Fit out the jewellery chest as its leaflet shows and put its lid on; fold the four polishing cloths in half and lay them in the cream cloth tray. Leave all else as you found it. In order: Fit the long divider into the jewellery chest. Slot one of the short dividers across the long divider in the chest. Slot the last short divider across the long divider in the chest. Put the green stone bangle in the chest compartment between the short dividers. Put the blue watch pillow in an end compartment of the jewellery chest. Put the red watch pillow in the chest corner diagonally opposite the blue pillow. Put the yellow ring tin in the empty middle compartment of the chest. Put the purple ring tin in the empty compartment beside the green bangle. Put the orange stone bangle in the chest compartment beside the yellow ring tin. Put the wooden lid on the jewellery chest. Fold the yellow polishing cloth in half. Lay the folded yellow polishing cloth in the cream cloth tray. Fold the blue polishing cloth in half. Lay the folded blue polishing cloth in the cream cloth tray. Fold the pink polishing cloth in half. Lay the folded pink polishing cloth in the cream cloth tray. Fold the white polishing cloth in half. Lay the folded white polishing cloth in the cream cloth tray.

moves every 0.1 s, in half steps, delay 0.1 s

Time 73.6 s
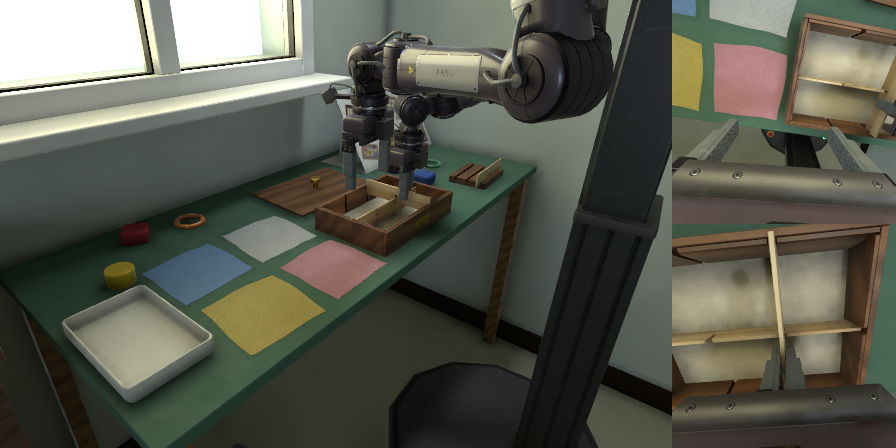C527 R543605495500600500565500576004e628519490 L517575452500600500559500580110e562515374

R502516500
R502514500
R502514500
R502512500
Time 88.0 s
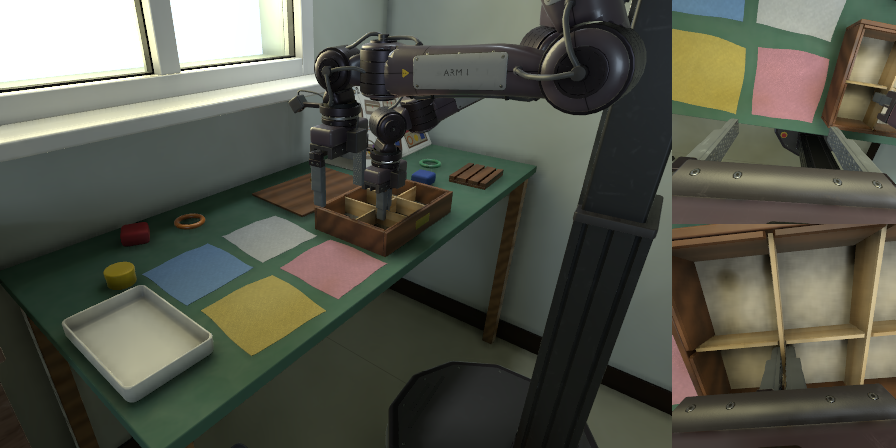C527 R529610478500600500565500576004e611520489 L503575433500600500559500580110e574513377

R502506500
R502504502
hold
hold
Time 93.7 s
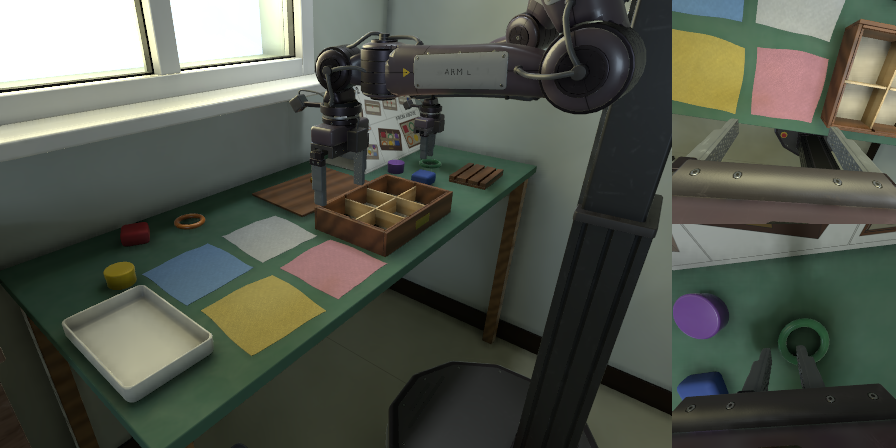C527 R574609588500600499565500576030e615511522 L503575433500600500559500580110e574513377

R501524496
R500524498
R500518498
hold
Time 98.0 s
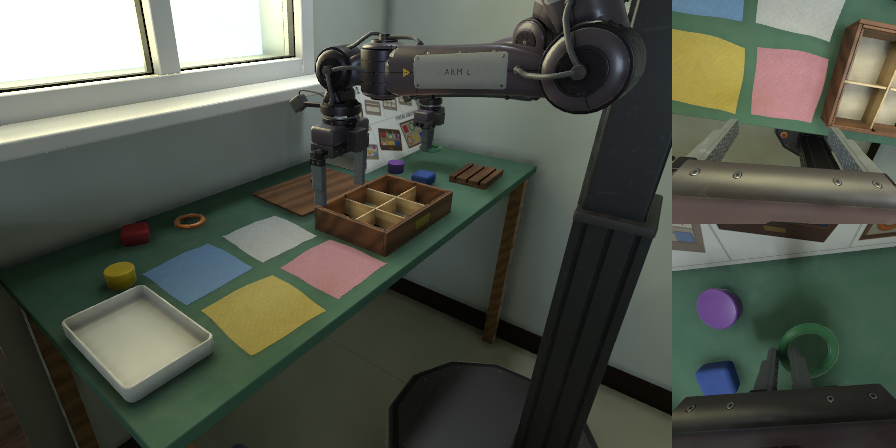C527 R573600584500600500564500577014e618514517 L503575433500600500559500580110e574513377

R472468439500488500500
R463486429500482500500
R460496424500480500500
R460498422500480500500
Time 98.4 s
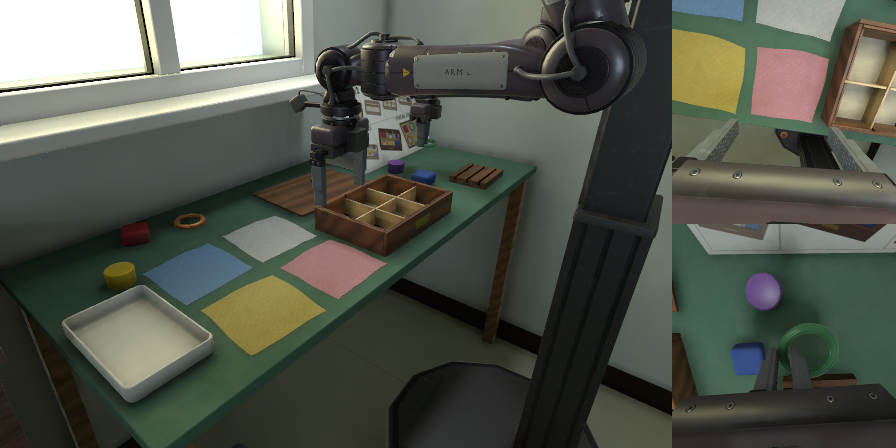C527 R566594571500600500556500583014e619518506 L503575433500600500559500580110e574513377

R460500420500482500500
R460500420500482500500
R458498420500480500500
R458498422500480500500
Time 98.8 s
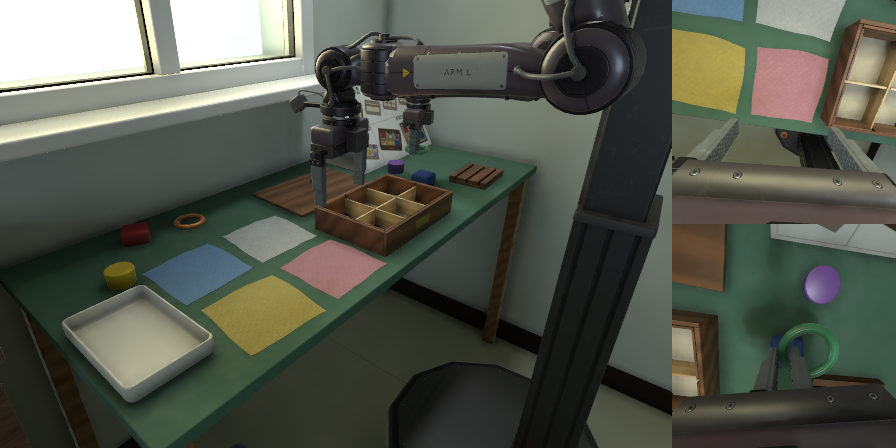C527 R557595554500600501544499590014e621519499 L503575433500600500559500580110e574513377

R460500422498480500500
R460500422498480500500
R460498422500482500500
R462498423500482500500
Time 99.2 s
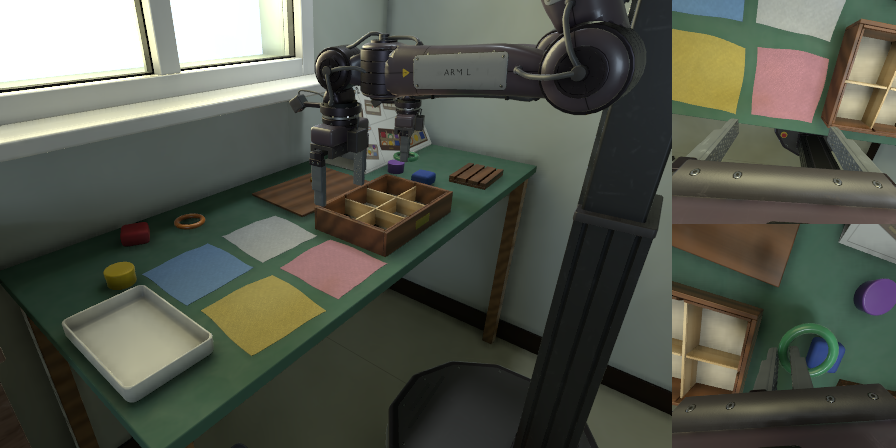C527 R548595537501600500529500596014e622519496 L503575433500600500559500580110e574513377

R462498423500480502500
R460498422500480502500
R460498422500482500500
R460500422500480500500
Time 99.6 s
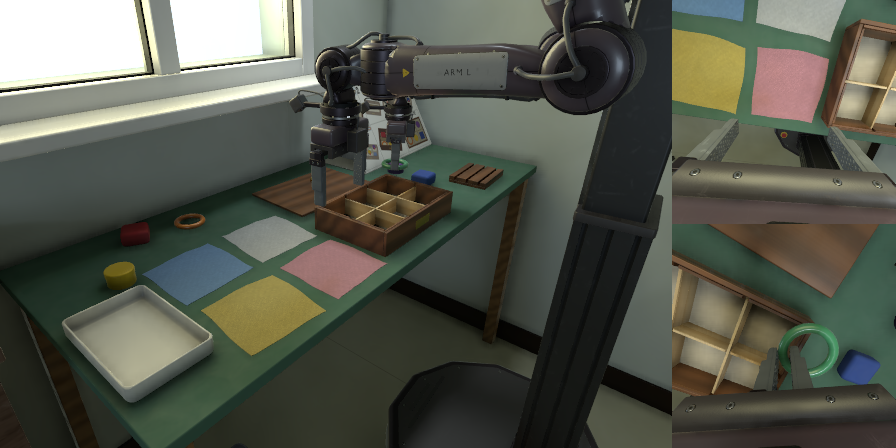C527 R539594520500600500515500599014e621519495 L503575433500600500559500580110e574513377

R460498422500480500500
R460500422500482500500
R461502427500482502500
R465508431500482502500
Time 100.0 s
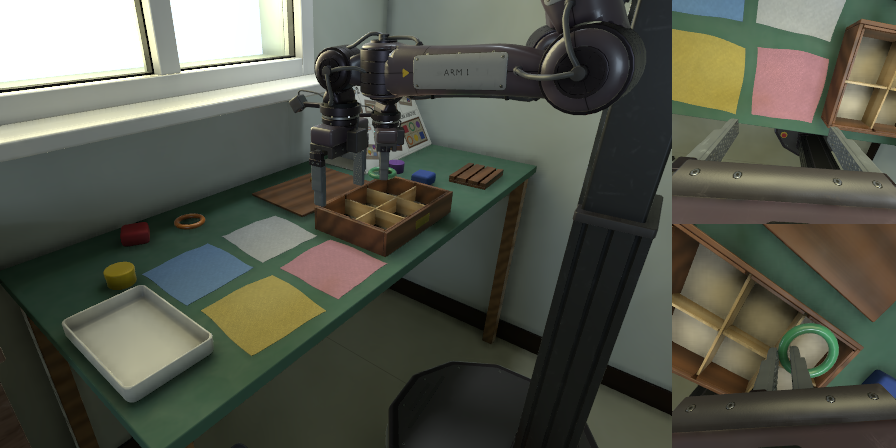C527 R530595503500600501501499600014e616519496 L503575433500600500559500580110e574513377

R469528442498486500500
R477544458
R489532480
R499510494
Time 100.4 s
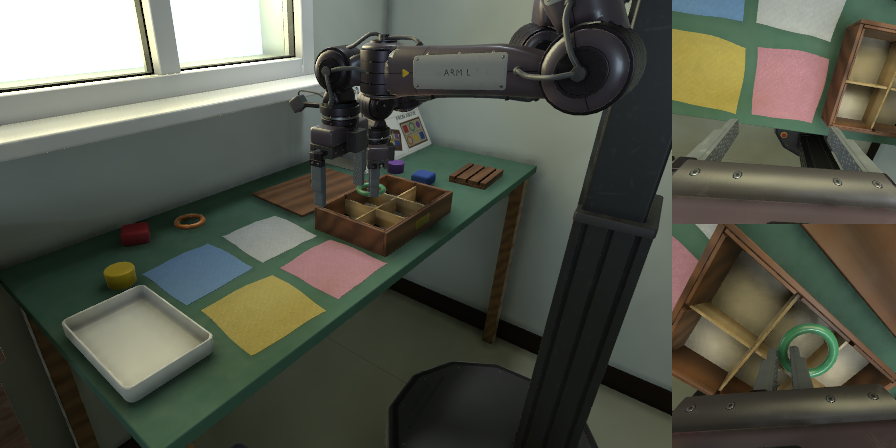C527 R523602492501600500492500600014e608519496 L503575433500600500559500580110e574513377

hold
hold
hold
hold
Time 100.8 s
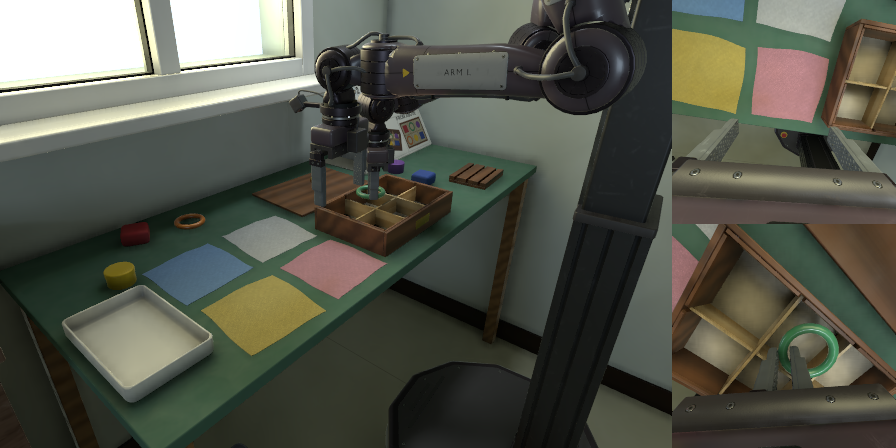C527 R523602492500600500493500600014e607519497 L503575433500600500559500580110e574513377

hold
R502498502
hold
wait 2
R502512498
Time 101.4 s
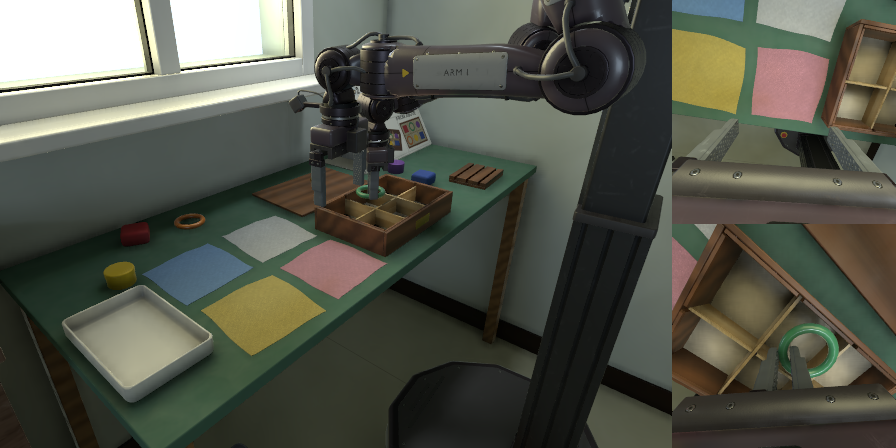C527 R523602492500600500493500600014e607519497 L503575433500600500559500580110e574513377

R502524498
R502526500
R502526502
R500526500
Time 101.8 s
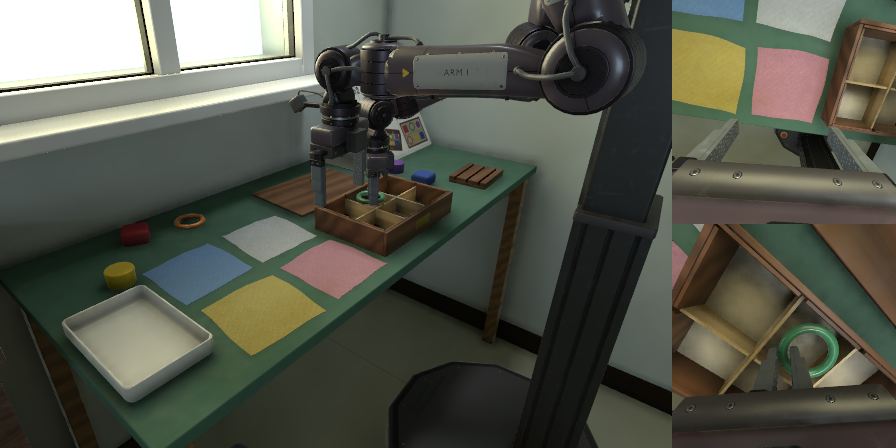C527 R523606492501600500493500600014e606518497 L503575433500600500559500580110e574513377

R502524498
R502520498
R502518500
R502512500
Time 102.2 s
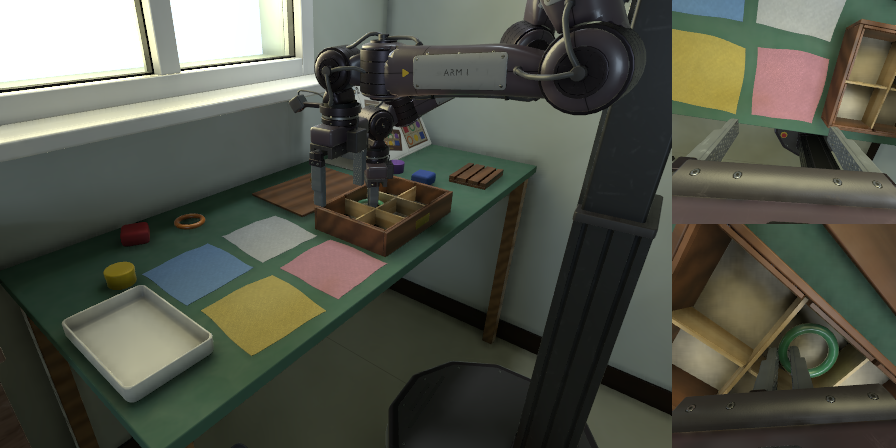C527 R523612492500600500493500600014e603518498 L503575433500600500559500580110e574513377

R502508500
R502504500
hold
R502502500502500500500
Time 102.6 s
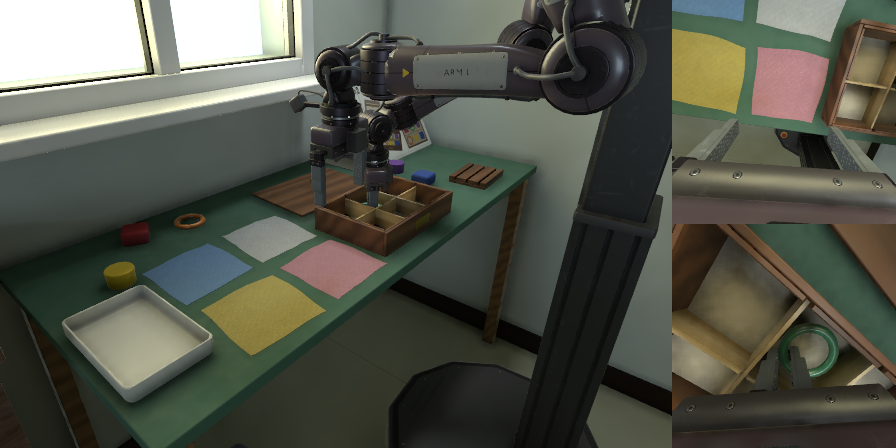C527 R523614492500600500493500600014e602518498 L503575433500600500559500580110e574513377

hold
hold
R502502500500500500510
R502502500500500500505
hold
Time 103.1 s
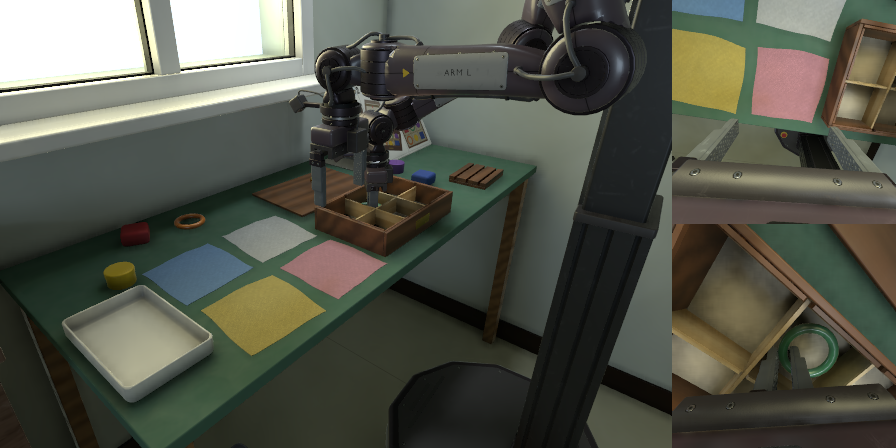C527 R523614492500600500492500600014e602518498 L503575433500600500559500580110e574513377

hold
hold
hold
hold
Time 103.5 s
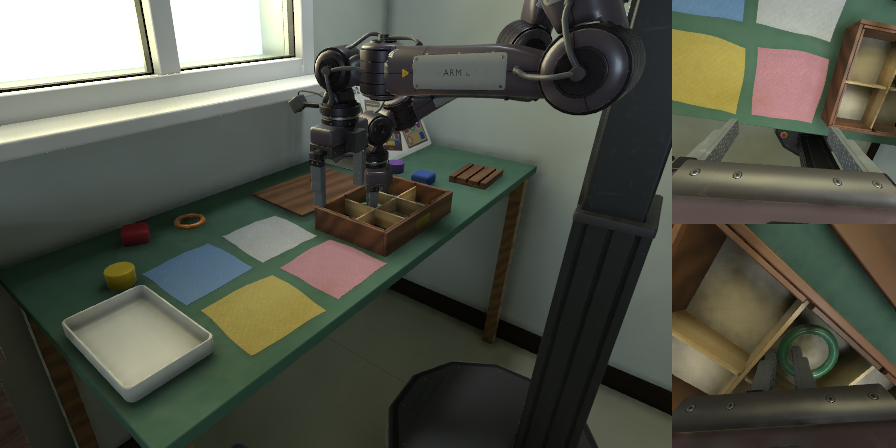C527 R523615492500600500492500600019e602518498 L503575433500600500559500580110e574513377

hold
hold
R502482500
R502464500
R502458500
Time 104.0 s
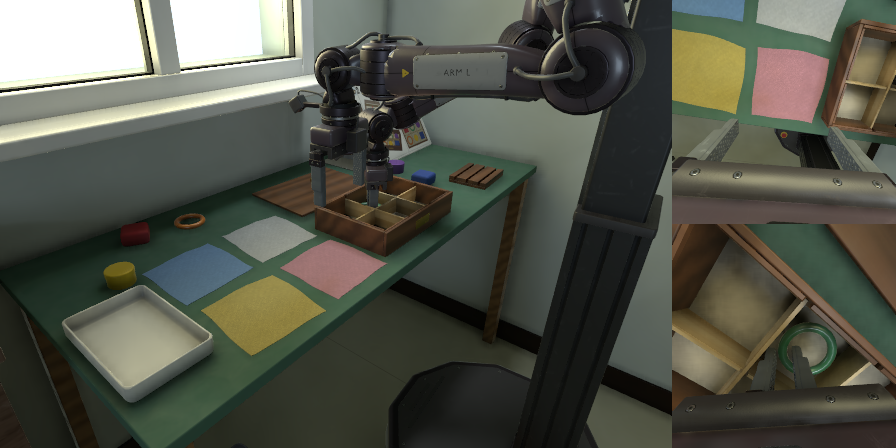C527 R523612492500600500492500600019e603518498 L503575433500600500559500580110e574513377

R502458500
R502458498
R502460500
R502476500
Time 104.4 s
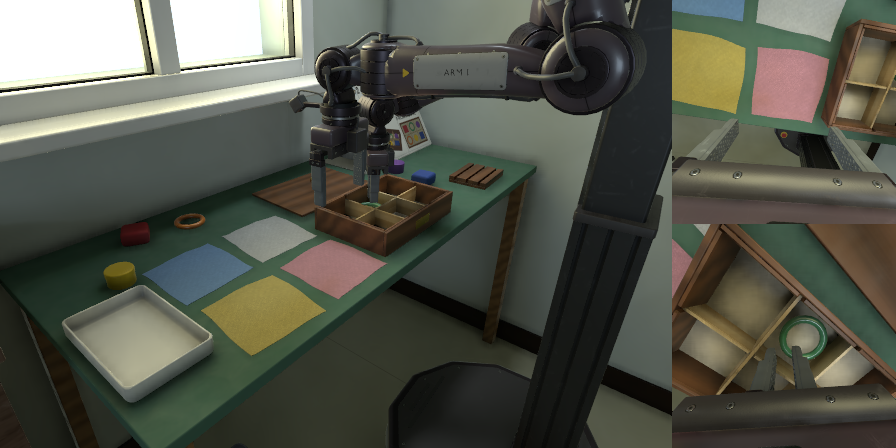C527 R523603492500600500492500600019e607519497 L503575433500600500559500580110e574513377

hold
hold
R518482523e517500507
R537468549500502500509
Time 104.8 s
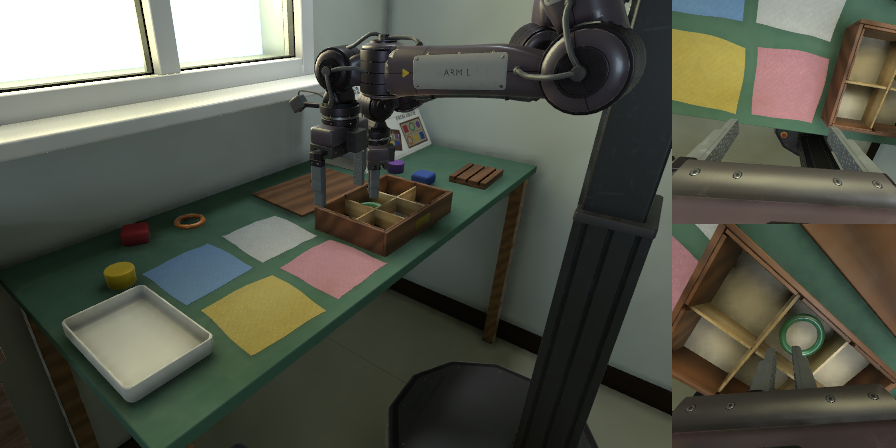C527 R524601492500600500492500600019e608519497 L503575433500600500559500580110e574513377

R548474563500512500500
R552488565500520500517
R551498569500526500500
R547500569500526500522
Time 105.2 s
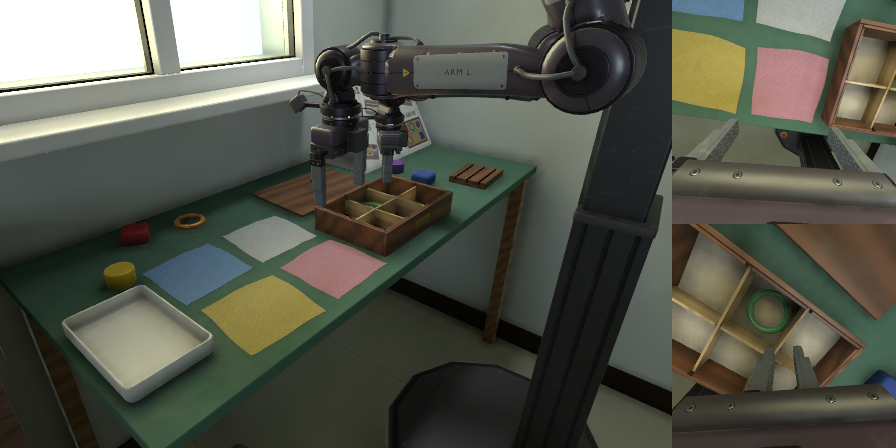C527 R534596507500600500503500600030e618519497 L503575433500600500559500580110e574513377

R548500567500526500500
R550502567500526500509
R550502567500526500500
R550500567500526500508
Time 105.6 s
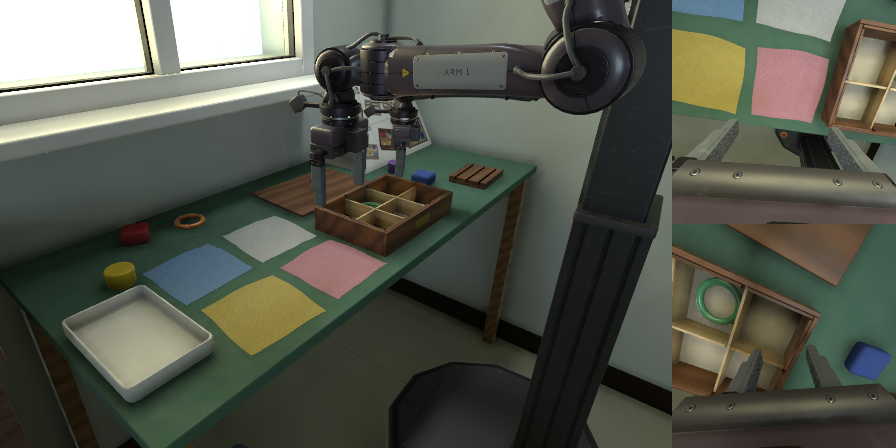C527 R544597522500600500523500597053e624519495 L503575433500600500559500580110e574513377

R550500567502526500500
R547500569502526500509
R548500567500526500500
R548500567500526500508
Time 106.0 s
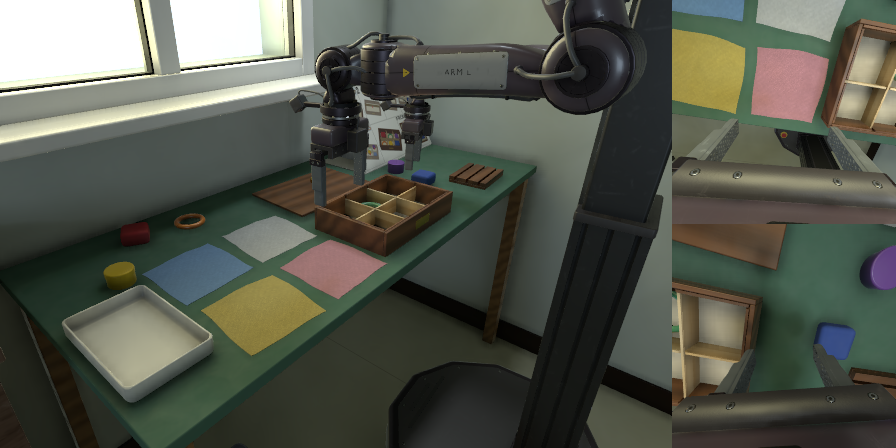C527 R555597537500600500542500591071e627519493 L503575433500600500559500580110e574513377

R548504565500526498500
R543510560500524500500
R531528544502518500500
R520548524
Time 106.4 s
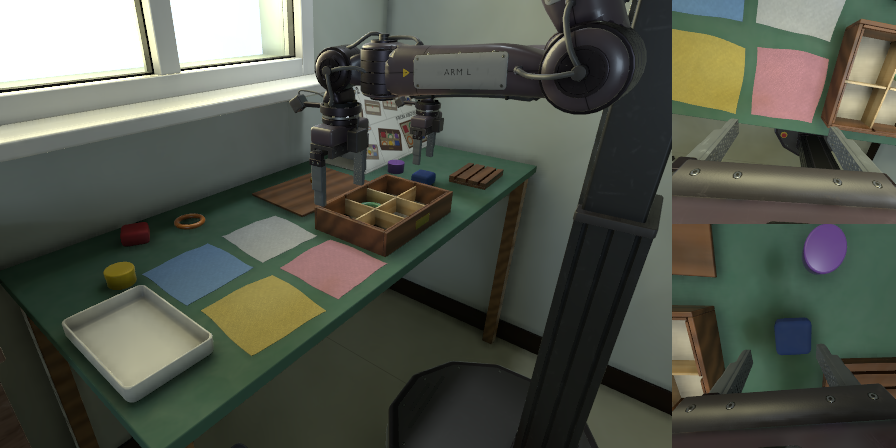C527 R565599551500600499558501581079e627519493 L503575433500600500559500580110e574513377

R509550510
R502542502500502500500
R500538498
R501534496
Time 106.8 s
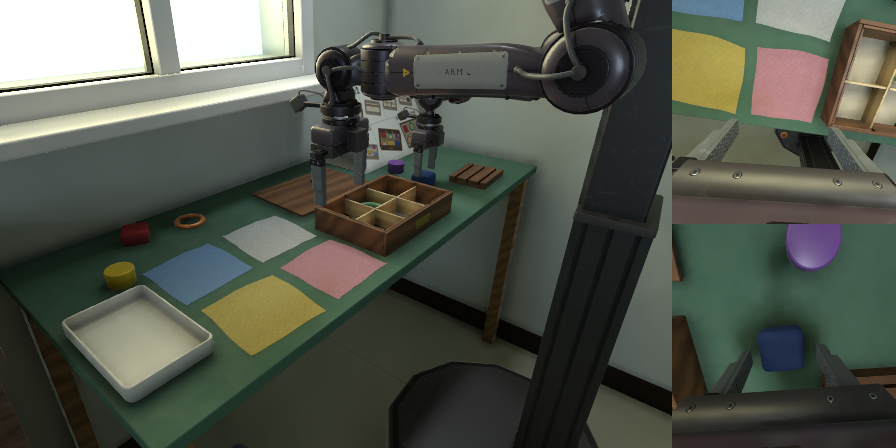C527 R566610553500600500561500580079e627518499 L503575433500600500559500580110e574513377

R502518500
R502504498
hold
hold
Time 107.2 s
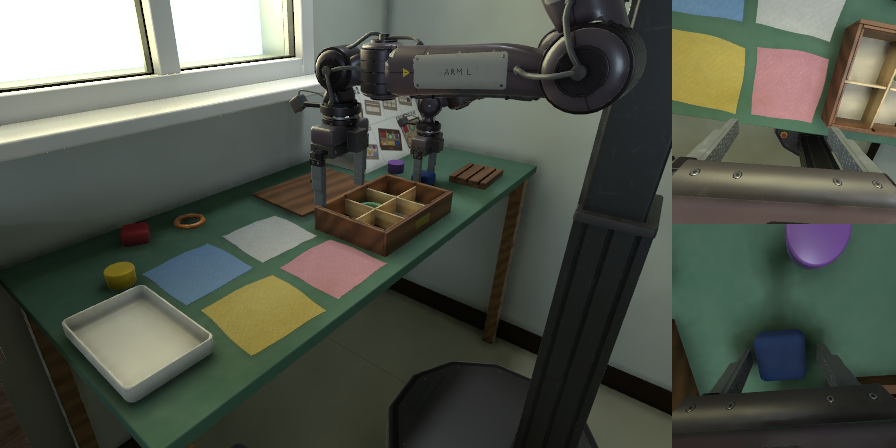C527 R566613553500600500561500580079e626518501 L503575433500600500559500580110e574513377

hold
hold
R498500498
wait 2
R500498498
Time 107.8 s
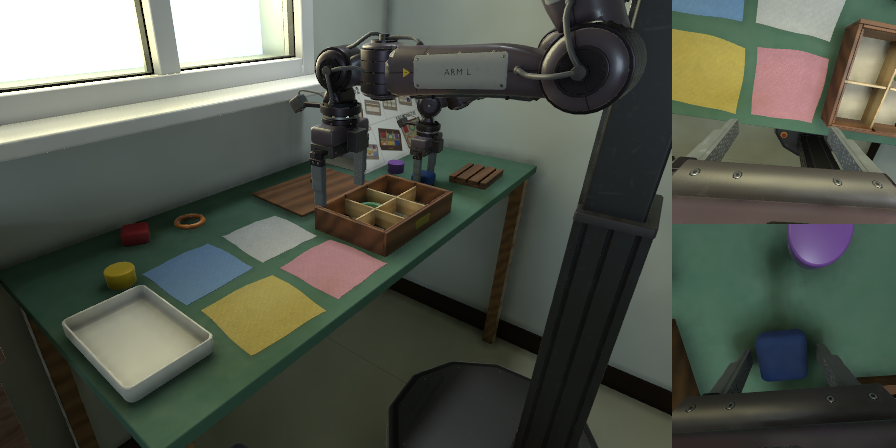C527 R566613553500600500561500580079e626518501 L503575433500600500559500580110e574513377

hold
hold
R500498498500500500496
hold
R500498498500500500496
R502498498500500500496
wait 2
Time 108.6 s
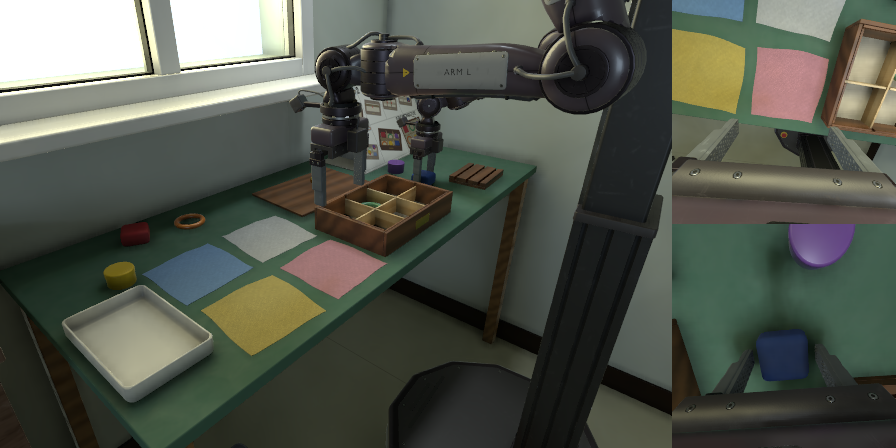C527 R566613553500600500561500580075e626518501 L503575433500600500559500580110e574513377

hold
R500498498502500500496
hold
R500500498500500500496
